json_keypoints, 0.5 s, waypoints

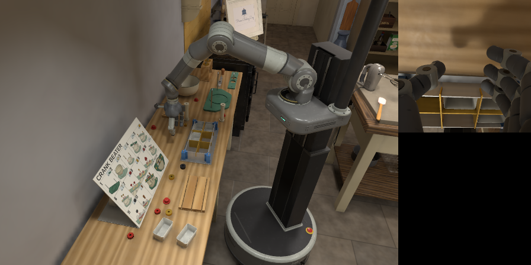R 550 -332 97, -2 -3 -100, -47 -88 3, 60, tips 0 -42 176, 30 41 178, 0 41 179, -30 41 178. Base. Camera 847 911 1036, -27 -75 -61, -94 33 1
{"arm": {"points": [552.3, -328.4, 216.8, 568.3, -296.3, 95.5, 530.7, -366.9, 98.2], "thumb": [0.0, -42.5, 176.0], "index": [30.3, 40.7, 178.2], "middle": [0.0, 40.8, 178.6], "ring": [-30.3, 40.6, 178.1]}, "base": [0.0, 0.0, 0.000]}

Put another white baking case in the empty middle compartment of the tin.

{"arm": {"points": [660.5, -334.2, 211.5, 696.1, -324.4, 90.5, 618.8, -346.2, 92.7], "index": [30.3, 40.1, 178.1], "middle": [0.0, 40.2, 178.5], "ring": [-30.3, 39.9, 178.1]}}
